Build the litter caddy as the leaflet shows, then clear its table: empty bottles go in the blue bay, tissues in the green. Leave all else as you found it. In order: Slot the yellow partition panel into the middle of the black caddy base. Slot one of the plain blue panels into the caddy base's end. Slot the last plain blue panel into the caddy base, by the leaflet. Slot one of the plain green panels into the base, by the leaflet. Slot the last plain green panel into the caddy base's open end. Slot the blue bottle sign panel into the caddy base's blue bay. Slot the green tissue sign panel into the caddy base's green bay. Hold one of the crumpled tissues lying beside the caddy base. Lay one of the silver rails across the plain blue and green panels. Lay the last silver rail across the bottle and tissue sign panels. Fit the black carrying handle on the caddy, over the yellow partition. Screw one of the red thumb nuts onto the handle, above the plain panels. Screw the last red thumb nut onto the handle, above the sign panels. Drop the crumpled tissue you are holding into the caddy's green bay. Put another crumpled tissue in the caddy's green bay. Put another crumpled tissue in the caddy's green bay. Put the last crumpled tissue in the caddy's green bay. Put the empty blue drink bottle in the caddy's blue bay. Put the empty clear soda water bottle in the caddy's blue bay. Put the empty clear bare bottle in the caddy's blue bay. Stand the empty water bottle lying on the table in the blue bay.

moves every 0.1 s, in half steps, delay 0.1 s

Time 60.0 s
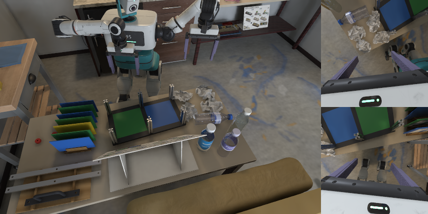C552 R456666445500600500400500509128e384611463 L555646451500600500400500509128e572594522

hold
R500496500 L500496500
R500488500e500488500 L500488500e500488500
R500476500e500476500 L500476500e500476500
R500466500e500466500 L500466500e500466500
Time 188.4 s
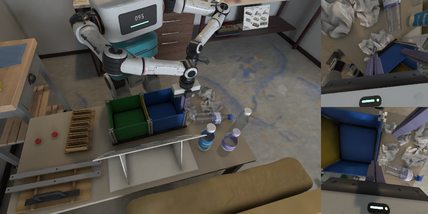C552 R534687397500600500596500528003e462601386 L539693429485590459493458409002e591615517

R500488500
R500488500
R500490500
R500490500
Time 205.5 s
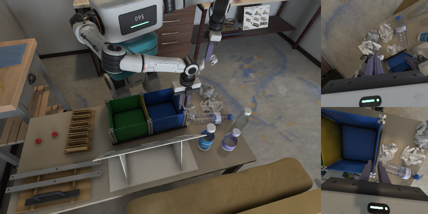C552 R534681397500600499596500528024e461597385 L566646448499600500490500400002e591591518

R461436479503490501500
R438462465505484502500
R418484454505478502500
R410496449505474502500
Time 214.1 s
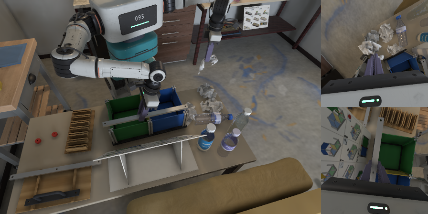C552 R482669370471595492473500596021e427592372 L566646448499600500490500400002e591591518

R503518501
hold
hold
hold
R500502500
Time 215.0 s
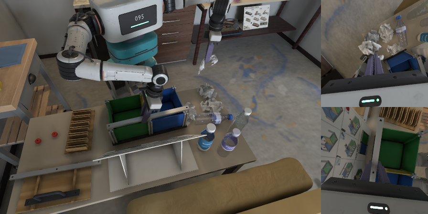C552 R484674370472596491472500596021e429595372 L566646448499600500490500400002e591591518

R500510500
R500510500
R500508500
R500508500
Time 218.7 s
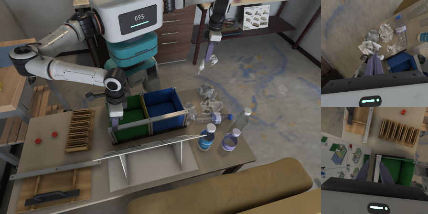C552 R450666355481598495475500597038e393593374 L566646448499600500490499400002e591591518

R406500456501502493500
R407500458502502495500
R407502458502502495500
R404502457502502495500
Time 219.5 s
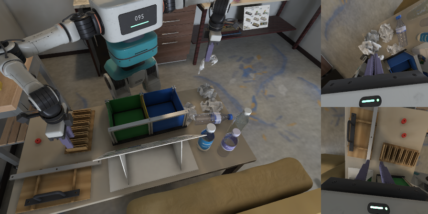C552 R409666336492600499479500598038e363599391 L566646448499600500490499400002e591591518

R407500458501502493500
R407504458501502493500
R414518460500502494500
R422536463500502496500
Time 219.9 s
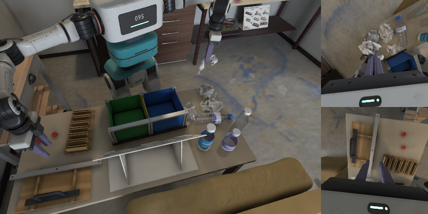C552 R388667327498600500480500598038e359600395 L566646448499600500490499400002e591591518

R444562474
R467584483499500498500
R486590493
R497582497e511504489
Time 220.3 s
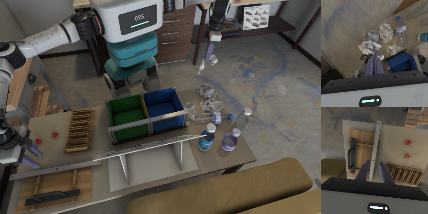C552 R377682321501600501481499598038e360602394 L566646448499600500490499400002e591591518

R500562500e509502490
R502538499e504502494
R500518500
hold
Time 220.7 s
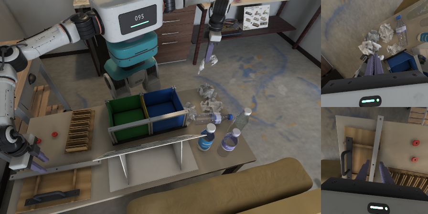C552 R377694321500600500481500598038e363603391 L566647448499600500490500400002e591591518

R501500502
hold
hold
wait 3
R497516499
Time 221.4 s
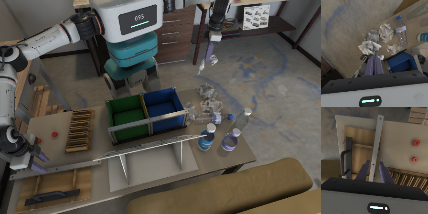C552 R377694321500600500481500598038e363603391 L566646448499600500490500400002e591591518

R497530497
R497538497
R497538497498502501500
R499536498
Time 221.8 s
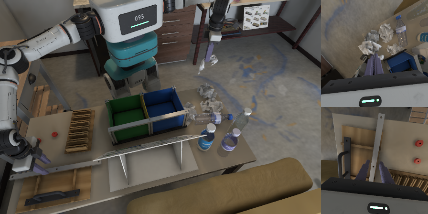C552 R377699321500600500481500598038e364604390 L566646448499600500490500400002e591591518

R499534498
R500530500
R500524500500500500462
R502516499
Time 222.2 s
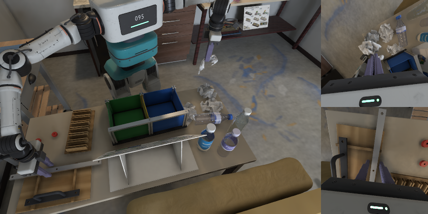C552 R376707321500600500482500598038e367606388 L566646448499600500490500400002e591591518

R500508500
hold
hold
hold
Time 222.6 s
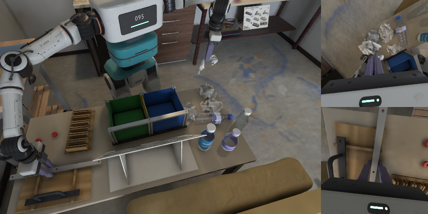C552 R377709321500600500482500598021e368607387 L566646448499600500490500400002e591591518

hold
hold
R499482498
R500460500
R502432499
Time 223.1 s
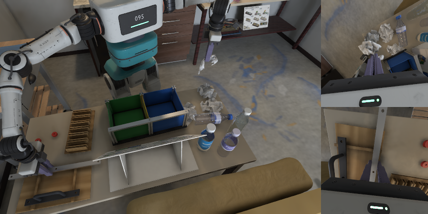C552 R376707321500600500482500598021e367607388 L566646448499600500490500400002e591591518

R502412499
R501400502
R501396502
R506396504
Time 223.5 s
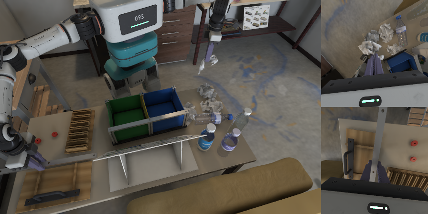C552 R377690321500600499482501598021e362603392 L566646448499600500490500400002e591591518

R514404512
R531428528500498500500
R548454547
R565478562502498499500
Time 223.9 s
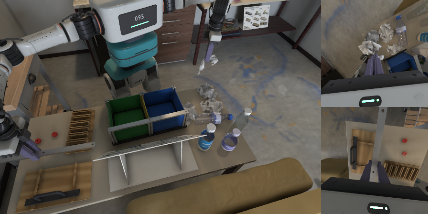C552 R381669325499600499481501598021e358601396 L566646448499600500490500400002e591591518

R575494571
R576500575502498499500
R577500576502496499500
R579502576
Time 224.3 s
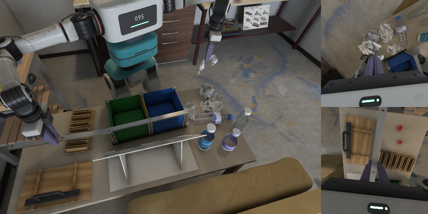C552 R395667339499600499480501598021e353602402 L566646448499600500490500400002e591591518

R578502574
R579502576503498497500
R579502576
R579500576502496499500
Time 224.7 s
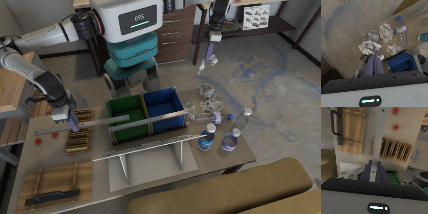C552 R414667357499600499479501598021e353601402 L566646448499600500490500400002e591591518

R579500576
R578500574e529490466
R578500574501498497500e538484461 Le498496501
R579500576501496497500e546480455
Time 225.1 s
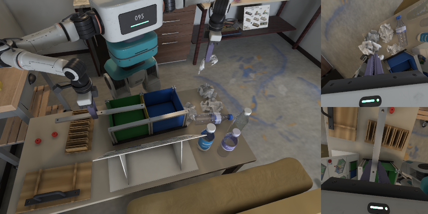C552 R431667374499600499477501597021e358600396 L566646448499600500490500400002e591591518

R578498574e559478450
R578500574502498499500
R576500575502498499500
R577500576501496497500
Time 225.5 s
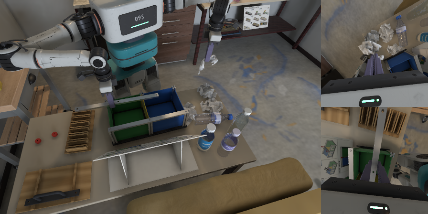C552 R448668390499600499475501597021e372595384 L566646448499600500490500400002e591591518

R578498574
R574500575
R570502575502498499500e613480469
R555508564
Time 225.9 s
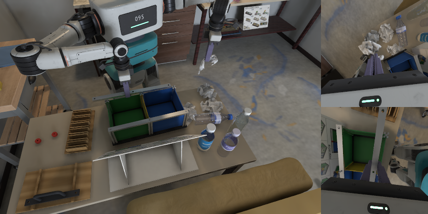C552 R464668407499600498474501596021e395591374 L566646448499600500490500400002e591591518

R540514549501498497500
R522522528
R510524509
R503516501
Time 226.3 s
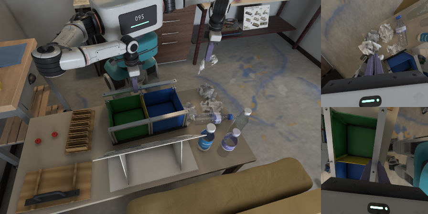C552 R471672416500600499472501596021e413591371 L566646448499600500490500400002e591591518

hold
R500500500
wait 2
R500502500
R499506503
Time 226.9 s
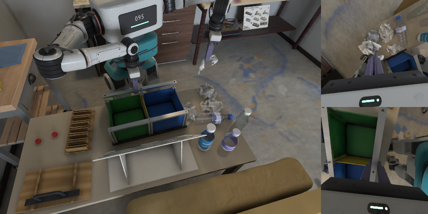C552 R471673416500600499472501596021e413592371 L566646448499600500490500400002e591591518

R499508503
R498510501
R500510500
R502508499
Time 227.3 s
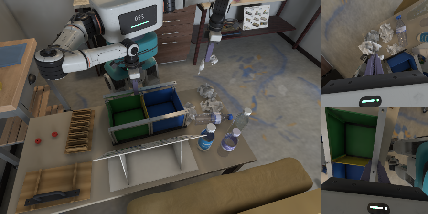C552 R471675416500600499472501596021e414593371 L566646448499600500490500400002e591591518

R500508500
R500508500
R500508500
R500510500
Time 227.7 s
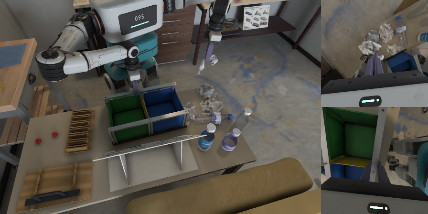C552 R471677416500600499473501596021e414595371 L566646448499600500490500400002e591591518

R500510500
R500508500
R500508500
R500508500
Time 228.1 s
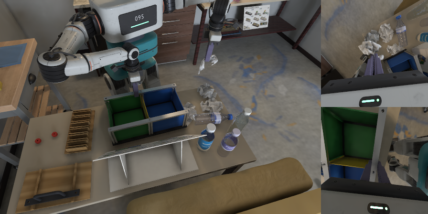C552 R471679416500600499473501596021e414596371 L566646448499600500490500400002e591591518

R500508500
R501508502
hold
hold
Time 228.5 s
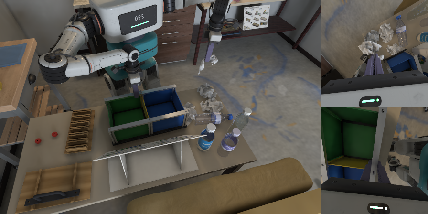C552 R471682416500600499473501596021e414597371 L566646448499600500490500400002e591591518

hold
R500502500501502502517
hold
hold
hold
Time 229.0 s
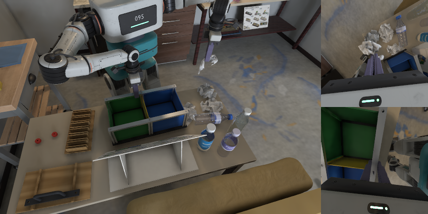C552 R471682416500600500473500596032e414597370 L566646448499600500490500400002e591591518

hold
hold
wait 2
R500482500
R499460498500500500508e492470501
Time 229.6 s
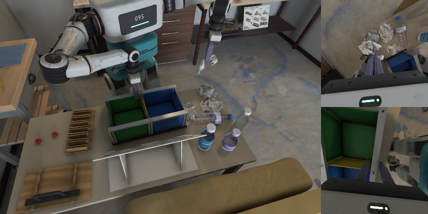C552 R471682416500600500473500596038e415598370 L566646448499600500490500400002e591591518

R494442492
R486434482498500501500
R471448460497500499500
R457470438496500500500
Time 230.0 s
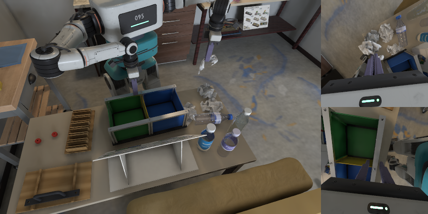C552 R470670414500600499473501596044e410590371 L566646448499600500490499400002e591590518

R446488421496502500500
R440498412493502499500
R437502411493502499500
R437500411494502500500
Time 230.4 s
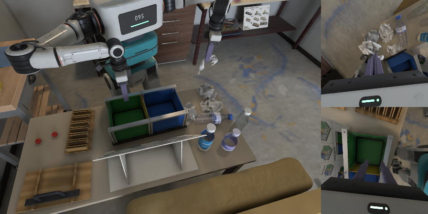C552 R460666400501600496474504597046e387592376 L566646448499600500490499400002e591590518

R438500409494502500500
R438500409493502499500
R437502411493502499500
R437502411491502499500
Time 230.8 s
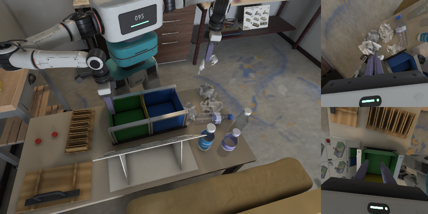C552 R445666378503600491476509597046e368597387 L566646448499600500490499400002e591590518

R439500410492502501500
R441498410494502500500
R439500410493502499500
R437500411493502499500
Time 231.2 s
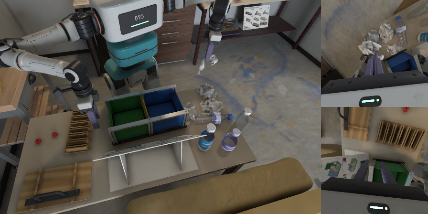C552 R432666358503599487477514596046e359599394 L566646448499600500490499400002e591590518

R438500409491502499500
R438500409491502499500
R439500410493502499500
R439500410493502499500
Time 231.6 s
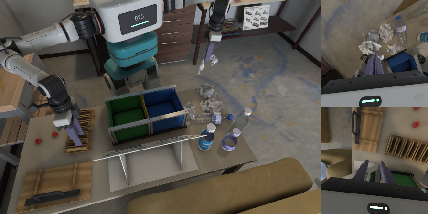C552 R418666338504598481479519596046e356600398 L566646448499600500490499400002e591590518

R441498410491502499500
R441498410491502499500
R441500410494502500500
R442504412494502500500e526490474 Le498500501
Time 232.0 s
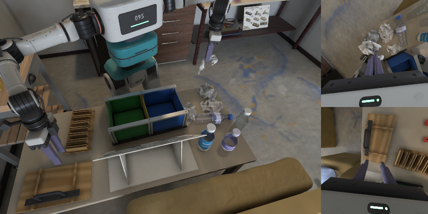C552 R404666318505597477481524595046e358600396 L566646448499600500490499400002e591590518

R447518418491502499500
R452534427
R469560450496500500500
R487572473
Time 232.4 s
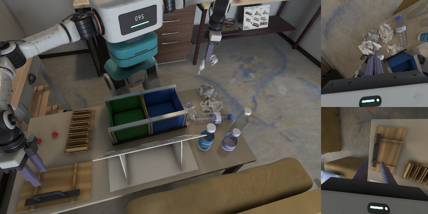C552 R392671300506596473482527594046e365599389 L566646448499600499490499400002e591590518

R495562489
R501540497
R502518499
R503506501
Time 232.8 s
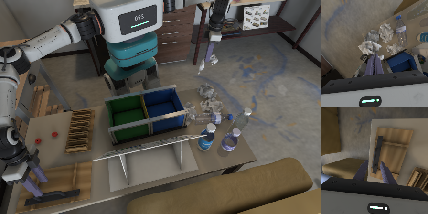C552 R390683296506596472482529594046e368602387 L566646448499600500490499400002e591590518

hold
hold
hold
R497512493498502501500
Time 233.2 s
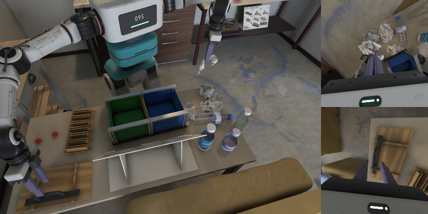C552 R390684297506596472482529594046e368602387 L566646448499600500490500400002e591590518

R497526486
R500534485
R500534485
R501534487
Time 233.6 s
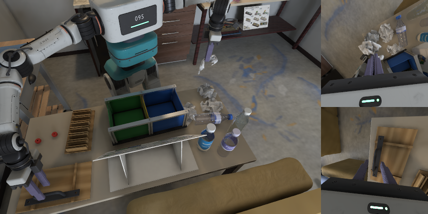C552 R390690294505596471483529594046e371603384 L566646448499600500490500400002e591590518

R500532489
R501528491
R501524493498500501460
R502514495498500501460
